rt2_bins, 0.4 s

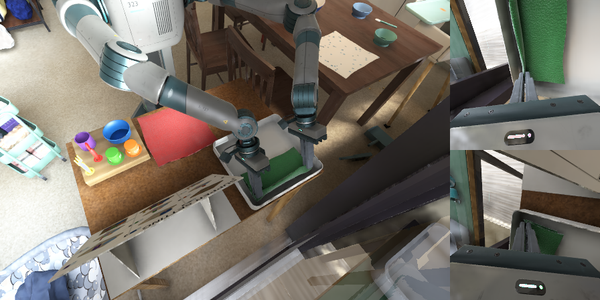R 863 34 34, 51 0 -86, -86 0 -51, 4. L 863 258 34, 52 0 -85, -85 0 -52, 4. Base. Camera 1026 -227 750, -43 30 -85, 51 86 5

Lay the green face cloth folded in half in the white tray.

0 128 128 128 127 127 128 211 128 128 128 127 129 128 211 128 128 128
